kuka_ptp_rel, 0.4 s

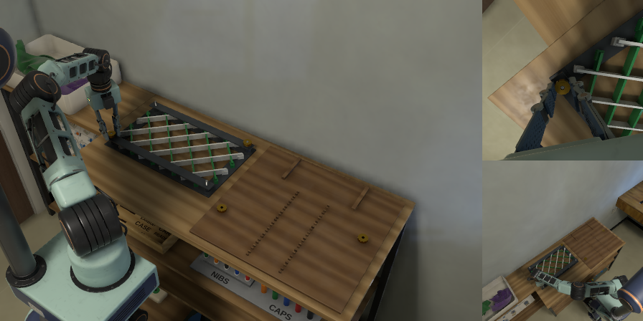R joints -68 65 -50 66 48 69 132, 485 443 57, 0 1 -100, 93 -37 -1, 28. Torso joints 331. Base. Camera -387 -668 1147, 61 41 -67, 55 -83 0

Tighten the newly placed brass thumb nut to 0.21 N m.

PTP_REL {A1 -0.27, A2 0.29, A3 -0.75, A4 0.13, A5 0.97, A6 0.27, A7 11.29}
GRIP(38.4)
